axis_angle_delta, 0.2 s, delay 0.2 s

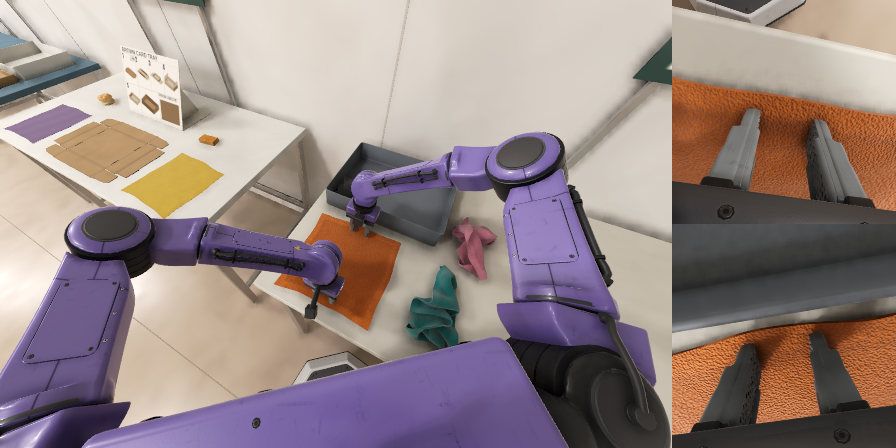R 538 -185 836, 0 0 -100, -62 -78 0, 41. L 340 -28 836, 0 0 -100, 62 78 0, 40. Base. Head -11 54. Camera 121 -15 1486, 57 -12 -81, -20 -98 0

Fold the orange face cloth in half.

right position: -0.1 0.0 -0.2; rotation: 0.22 0.96 0.19 0.1; gripper: 3.8
left position: 0.0 0.0 -0.3
base: 0.0 0.0 0.0
head: 0.1 0.0
